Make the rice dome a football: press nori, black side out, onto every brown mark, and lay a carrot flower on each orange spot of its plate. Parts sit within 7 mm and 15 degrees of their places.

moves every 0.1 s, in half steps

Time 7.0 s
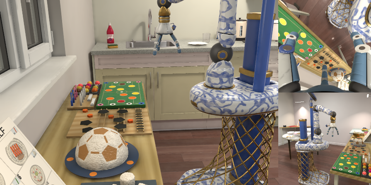C518 R530563622501600500533500406142t500418647i571541647m429541647e604479597

hold
R500494500
R500480500e500482500
R500462500e500464500
R500452500e500454500
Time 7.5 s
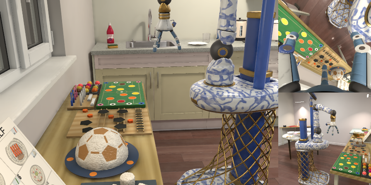C518 R530557622500600500533500405142t500418647i571541647m429541647e604475597

R500450500e500456500
R500454500e500456500
R500468500e497456501
R500486500
hold
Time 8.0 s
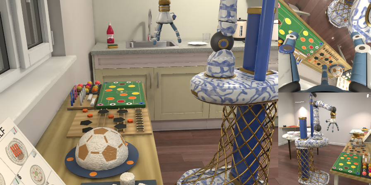C518 R530549622501600500533500405142t500418647i571541647m429541647e604465597

hold
hold
hold
B500501500
B503505497
B509512493
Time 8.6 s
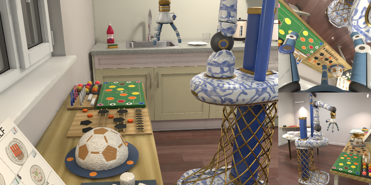C518 R530549621500600500532500405142t500418647i571541647m429541647e604465596

B515522488
B521530484
B526538479
B530544476
B534550473
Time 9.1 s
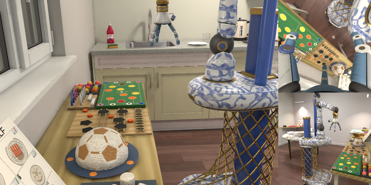C518 R525549607501600500526500404142t500418647i571541647m429541647e598465578

B537553471
B540556469
B541558468
B541559468
B540557468
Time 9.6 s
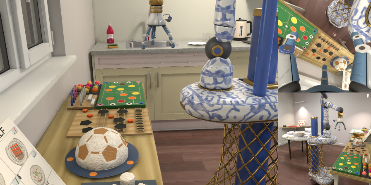C518 R516549583501600500516500401142t500418647i571541647m429541647e585465546

B538554470
B535551472
B531546475
B527540478
B522532482
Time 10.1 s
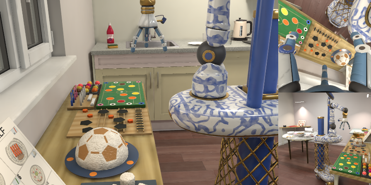C518 R507549564501600500507500400142t500418647i571541647m429541647e571465520

B517524486
B511516491
hold
hold
hold
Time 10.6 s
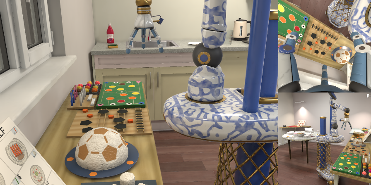C518 R502549558501600500503500400142t500418647i571541647m429541647e566465512

hold
hold
hold
hold
R494508493t500505500i496498500m504498500
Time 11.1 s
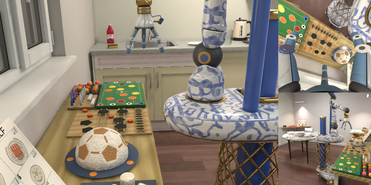C518 R502549558501600500503500400142t500418647i571541647m429541647e566465512

R489516486500502500500t500510500i491495500m509495500
R480528477500510496500t500511500i490494500m510494500
R473536469502522492500t500510500i491495500m509495500
R467544462502538487500t500507500i491495500m509495500
R464548459503552484500t500505500i491495500m509495500
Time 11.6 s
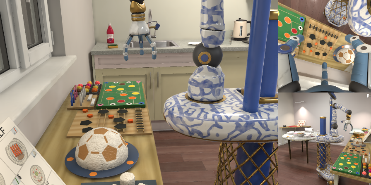C518 R497557551506600501488501401117t500433647i557533647m443533647e560465515

R461552455507562481500t500505500i491495500m509495500
R460554454509564480500t500506500i491495500m509495500
R461556453512566479500t500507500i491494500m509495500
R460558454515566478500t500508500i491494500m509494500
R461560455518564480500t500508500i490494500m510494500
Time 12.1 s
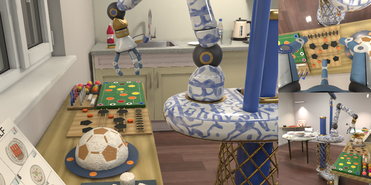C518 R488569541523597502442515420092t500442647i545526647m455526647e539468520

R463562456520564481500t500508500i491495500m509495500
R464562459522564482500t500508500i495498500m504498500
R465564461525562481500t500509500i497498500m503498500
R470564466526556482500t500500499i498499499m502499499
R476562471526550483500t500507499i488493497m512493497
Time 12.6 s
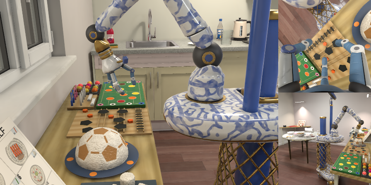C518 R479587529544590503414543472069t500454647i535520647m465520647e514480519

R483558479519538489500t500503500i499500500m501500500
R487554485512526494500t500505500
R493542492507512499500t500503500i505503501m495503501
R497528496503504499500t500502500
R500514500
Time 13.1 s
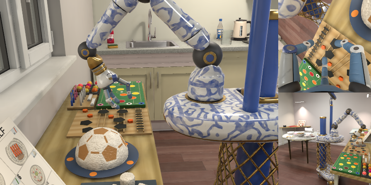C518 R476599526550586503414551495064t500460646i534520647m466520647e503489516

hold
hold
hold
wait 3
R500508500
R500518500
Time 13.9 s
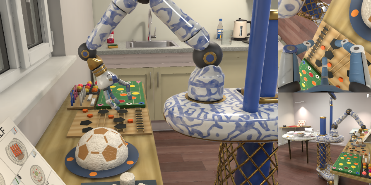C518 R476600526550586503414550495064t500460647i534520647m465520647e502489517

R502534501
R502546501
R502556501
R502562501
R501560503
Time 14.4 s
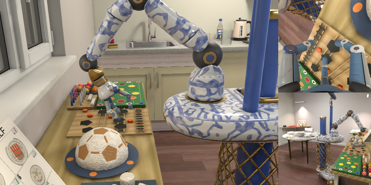C518 R476613526551586503414551495064t500460647i534520647m465520647e496496517

R501550503
R502536501
R500522500
R500510500
hold
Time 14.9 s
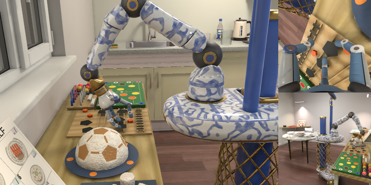C518 R477621526550586503414551495064t500460647i534520647m465520647e492501518

R500500500
R500500500
hold
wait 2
R500508500502502501500t500505500i496497500m504497500
R500516500
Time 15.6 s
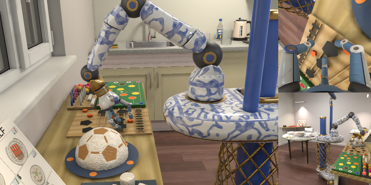C518 R477623526550587503414550496060t500462647i533519647m467519647e492501518

R500514500t500505500i496497500m504497500
Rt500505500i495498500m505498500
Rt500501500i498499500m502499500
Rt500502499i497498499m503498499
Rt500501500i499499500m501499500
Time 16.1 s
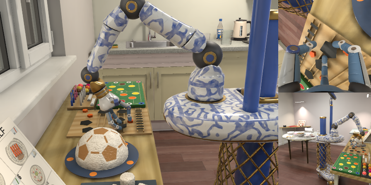C518 R477624526550587503414550496049t500467646i528516646m472516646e491503517

Rt500503499i497498499m503498499
R500496500t500502500
R500492500t500500501i499500500m501500500
R500488500t500501500i498499500m502499500
R500484500t500500501i501501501m499501501
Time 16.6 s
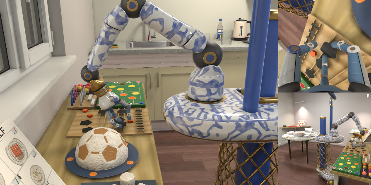C518 R476622526550587503413550496044t500469646i526515646m474515646e492502517

R500480500
R500480500
R500486500
R500492500
R500494500
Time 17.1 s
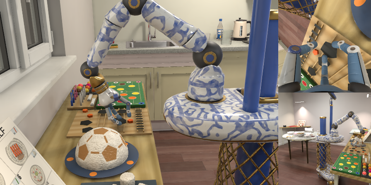C518 R476619526550587503413550496046t500469647i527515647m473516647e494499517

hold
hold
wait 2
R500494500
R499486497
R499474493
